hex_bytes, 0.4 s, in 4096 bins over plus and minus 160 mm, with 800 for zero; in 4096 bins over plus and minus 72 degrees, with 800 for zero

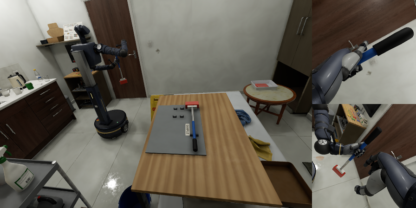R -557 408 2167, -6 99 8, -61 -10 78, 41, tips 15 8 124, 15 85 125, 7 43 74, -10 40 66, -21 39 60. L -631 470 2306, 88 -26 40, 43 6 -90, 0, tips 65 -97 78, 22 -39 60, 5 -39 53, -12 -38 48, -28 -38 58. Base. Camera 1583, -7 51 86, 99 14 0

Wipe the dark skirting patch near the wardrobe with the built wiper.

800800800800800800906800800800800800800800800800800800800800800800800800800800800800FFF8008008008008008008008008008008008008008008008658007F1
